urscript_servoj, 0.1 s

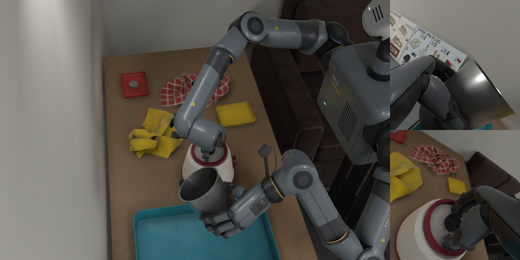R joints 109 28 -109 65 -61 107 -9, 516 -40 157, 0 1 -100, -54 -84 -1, 48, tips 17 14 124, 26 79 124, 6 79 124, -13 40 66. L joints 25 39 -5 133 19 -94 101, 590 244 310, 61 -49 -62, -62 -78 1, 90, tips 16 24 117, 27 -83 125, 6 -82 126, -16 -83 122. Torso joints 590. Camera 769 745 1241, -16 -62 -77, -97 24 1
servoj([1.9064, 0.4865, -1.9018, 1.1418, -1.0571, 1.8755, -0.1610]) # right
rq_move(128) # right
set_thumb([0.017, 0.014, 0.124]) # right
set_index([0.026, 0.079, 0.124]) # right
set_middle([0.006, 0.079, 0.124]) # right
set_ring([-0.013, 0.040, 0.066]) # right
servoj([0.4436, 0.6781, -0.0854, 2.3200, 0.3273, -1.6405, 1.7579]) # left
rq_move(16) # left
set_thumb([0.016, 0.024, 0.117]) # left
set_index([0.027, -0.083, 0.125]) # left
set_middle([0.006, -0.082, 0.126]) # left
set_ring([-0.016, -0.083, 0.122]) # left
set_torso([0.590])

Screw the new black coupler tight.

servoj([1.9846, 0.5271, -1.9037, 1.3248, -1.2465, 1.7771, -0.4684]) # right
rq_move(127) # right
set_index([0.027, 0.079, 0.124]) # right
set_middle([0.006, 0.078, 0.124]) # right
servoj([0.4444, 0.6768, -0.0853, 2.3224, 0.3275, -1.6428, 1.7603]) # left
rq_move(56) # left
set_thumb([0.016, 0.001, 0.125]) # left
set_index([0.025, -0.057, 0.120]) # left
set_middle([0.006, -0.066, 0.122]) # left
set_ring([-0.017, -0.077, 0.121]) # left
